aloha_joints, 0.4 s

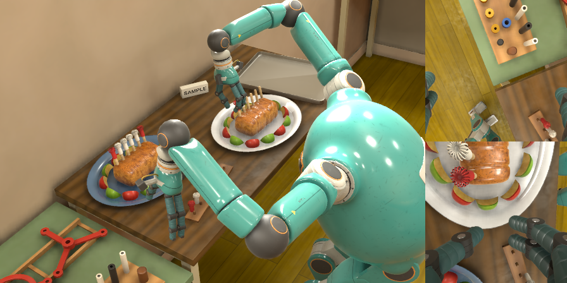R joints 151 71 -103 103 -50 90 78, 444 -161 1010, -17 5 -98, -92 35 18, 27, tips 0 -23 146, 12 22 147, -12 21 147. L joints 146 107 -85 102 -78 110 -15, 438 450 1091, 18 11 -98, 75 -66 7, 126, tips 0 75 145, 12 -74 147, -12 -74 147. Torso joints 365. Base. Camera -31 1316 2048, 28 -74 -61, -95 -31 -6
[2.557, 1.875, -1.481, 1.785, -1.355, 1.927, -0.258, 1.00, 0.000, 0.075, 0.145, 0.012, -0.074, 0.147, -0.012, -0.074, 0.147, 2.630, 1.241, -1.798, 1.801, -0.867, 1.565, 1.360, 0.21, 0.000, -0.023, 0.146, 0.012, 0.022, 0.147, -0.012, 0.021, 0.147, 0.365, 0.000, 0.000, 0.000]

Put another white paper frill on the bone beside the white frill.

[2.555, 1.876, -1.482, 1.786, -1.355, 1.925, -0.259, 1.00, 0.000, 0.075, 0.145, 0.012, -0.074, 0.147, -0.012, -0.074, 0.147, 2.634, 0.934, -1.769, 1.782, -0.891, 1.387, 1.583, 0.21, 0.000, -0.023, 0.146, 0.012, 0.022, 0.147, -0.012, 0.021, 0.147, 0.366, 0.000, 0.000, 0.000]
